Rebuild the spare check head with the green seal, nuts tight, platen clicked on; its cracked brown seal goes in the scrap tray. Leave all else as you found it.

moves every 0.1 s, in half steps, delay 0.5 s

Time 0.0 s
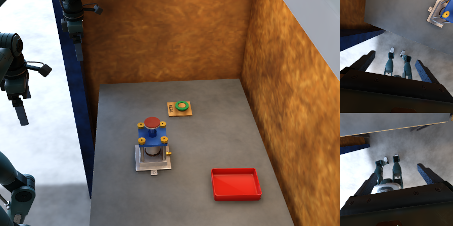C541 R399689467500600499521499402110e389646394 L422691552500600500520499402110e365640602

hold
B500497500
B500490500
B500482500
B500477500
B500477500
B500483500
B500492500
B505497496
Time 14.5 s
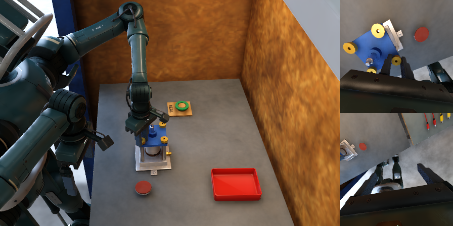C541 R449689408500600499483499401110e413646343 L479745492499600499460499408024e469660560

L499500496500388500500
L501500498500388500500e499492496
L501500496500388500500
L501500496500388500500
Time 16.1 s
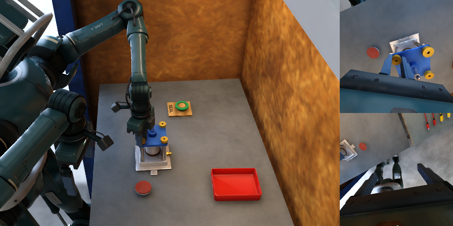C541 R449689408500600499483499402110e413646343 L479744492499600499522501598023e469658560

L501502498500386502500
L501502498500394502500
L501502498500434502500
L501502498500476500500
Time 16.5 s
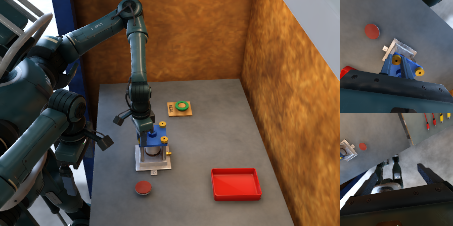C541 R449689408500600499483499402110e413646343 L479744492500600499443500582023e469657560

hold
hold
L501502498500500500511
L501500498
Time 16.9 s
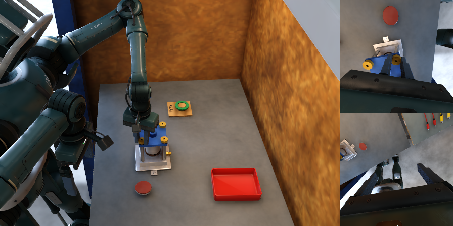C541 R449689408500600499483499402110e413646343 L479744492500600499401500516023e469656559

hold
hold
L500500500500510500500
L500500500500548500500e500496500
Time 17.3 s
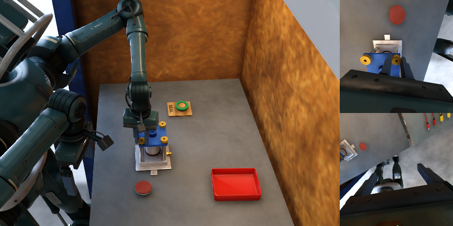C541 R449689408500600499483499402110e413646343 L479744492500600499401500514023e469656559

L500500500500590500500
L500500500500612500500
L500500502500616500500
L500500500500616500500e500502502
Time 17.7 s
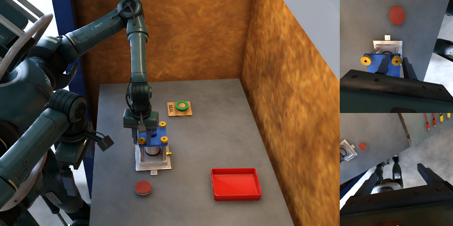C541 R449689408500600499483499402110e413646343 L479744491500600499401500516034e469656559

L500500500500614500500
L500500500500616498500
L500500500498616499500e499506504
L500500500498616500500
